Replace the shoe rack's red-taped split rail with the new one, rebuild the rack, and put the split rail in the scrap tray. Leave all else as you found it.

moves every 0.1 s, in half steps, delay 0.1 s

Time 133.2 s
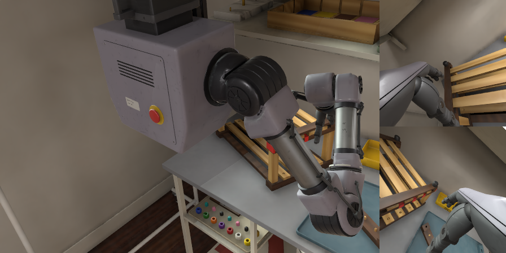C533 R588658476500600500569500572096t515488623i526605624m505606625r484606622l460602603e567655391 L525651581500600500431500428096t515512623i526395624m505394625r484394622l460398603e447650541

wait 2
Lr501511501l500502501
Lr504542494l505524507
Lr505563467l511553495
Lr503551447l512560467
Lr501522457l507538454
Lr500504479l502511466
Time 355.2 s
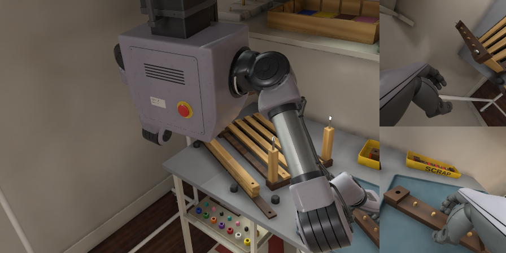C533 R613724452499598518597497526050t515514624i523579626m505580626r486579622l465580610e553643372 L479662600474593527429500430039t515480624i523427626m505426625r487427621l466426610e450677525

R500502500t500510500i499490500m500489500r501490500l502490500
Rt500506500m500494500r501494499l502491500
Rt500506499i500496499m500499499r500498499l501496500
Rt502521495i499491497m500497498r500497499
Rt503534489i499485495m500494497r500497499l500498500
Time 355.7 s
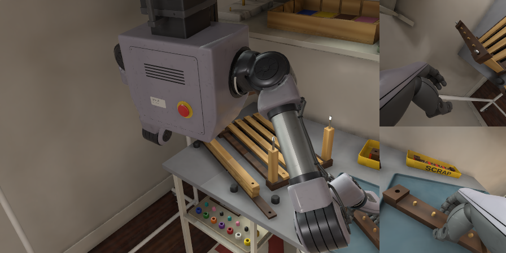C533 R613725452499598518597497526037t515519625i523570626m505571626r487570622l467569610e552644373 L479662600474593527429500430039t515480624i523427626m505426625r487427621l466426610e450677525

Rt503536487i499482495m500492497r500496499
Rt503536487i498480494m500489497
R500492500i498479494l500497499
R500484500l500497499
R500472500l500498500
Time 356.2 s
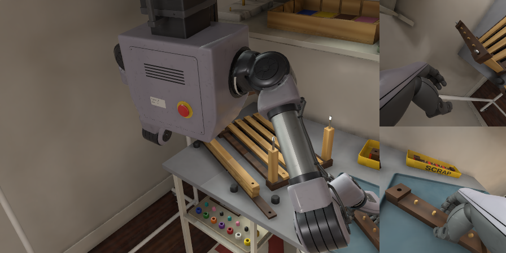C533 R613725452499598518597497526034t516522624i523571625m505571625r487570622l467569610e553643373 L479662600474593527429500430039t515480624i523427626m505426625r487427621l466426610e450677525

R501464501
R503458506500502500500
R506454514500504500500
R515448534500510500500
R525440552500518500500
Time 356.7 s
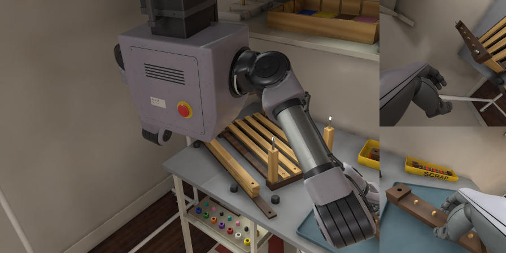C533 R614715453499598518597497524034t515522624i523571626m505571625r487570622l467569610e562635369 L479662600474593527429500430039t515480624i523427626m505426625r487427621l466426610e450677525

R530434567500522500500l500498499
R530430573500524500500l500497499
R526424574500524500500
R517422569500524500500
R510416565501526499500
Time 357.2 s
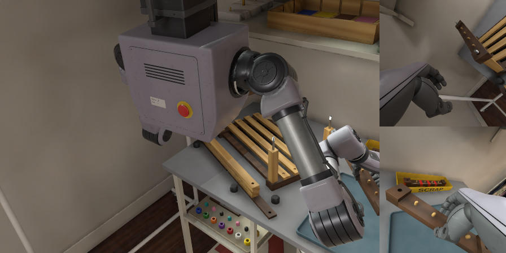C533 R621697470502598518600497505034t515522624i523571626m505571626r487571622l468566609e562653384 L479662600474593527429500430039t515480624i523427626m505426625r487427621l466426610e450677525

R503410564501526499500
R499410559503524500500
R497412558503524500500
R500428547503520500500
R498446537501516499500
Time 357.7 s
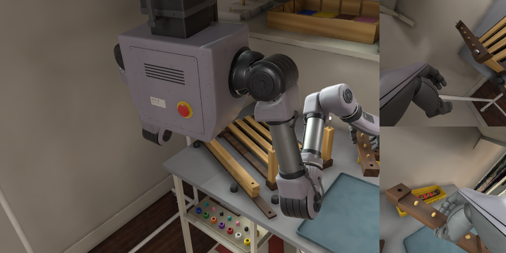C533 R622674486507598519598497482034t515522624i523571626m505571626r487571622l468565609e556676428 L479662600474593527429500430039t515480624i523427626m505426625r487427621l466426610e450677525

R500472517
R500490506500502500500
hold
hold
hold
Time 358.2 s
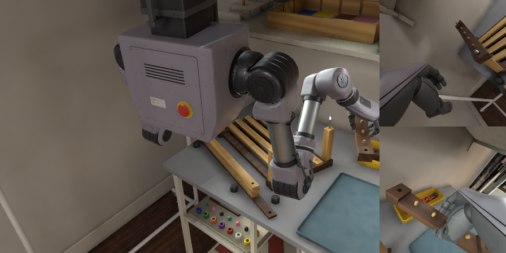C533 R622667491508598519597497475034t515522624i523571626m505571626r487571622l468565609e555678445 L479662600474593527429500430039t515480624i523427626m505426625r487427621l466426610e450677525

R500500500 B500506495
B500516487
B500527477
B501537469
B502547461
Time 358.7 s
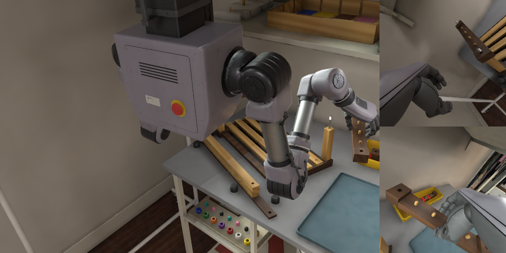C533 R618667490509598519596497472034t515522624i523571626m505571626r487571622l468565609e549678446 L479662603475593528426500432039t515480624i523427626m505426625r487427621l466426610e448677530

B502555454
B502560449
B503563446
B503567444
B503568442
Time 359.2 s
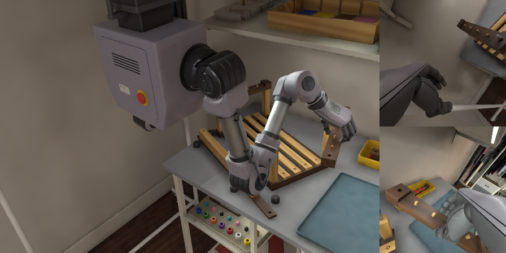C533 R597667485512598517590497456034t515522624i523571626m505571626r487571622l468565609e523678454 L480662621479593532416500446039t515480624i523427626m505426625r487427621l466426610e437677554

B503567443
B503564446
B503559451
B502551457
B501543463
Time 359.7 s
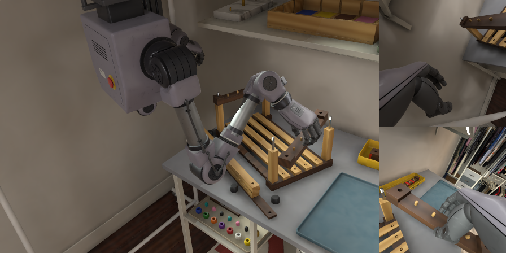C533 R573667486515598515579497439034t515522624i523571626m505571626r487571622l468565609e493678470 L485662643486593535407500464039t515480624i523427626m505426625r487427621l466426610e430677585

B501533472
Rt505535487m500489496 B500522481
R502498499 B500511490
hold
hold
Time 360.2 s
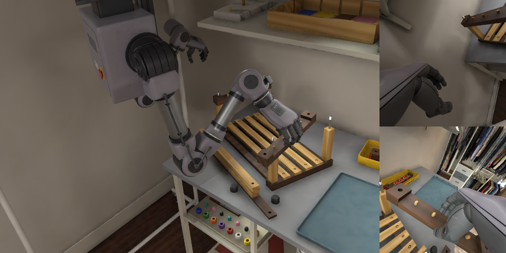C533 R562667487517598513573497431034t515522624i523571626m505571626r487570622l468565609e481678479 L490662652490593536404500473039t515480624i523427626m505426625r487427621l466426610e429677600

hold
hold
hold
R501498502
R510498511500506500500 L506500500500502500500
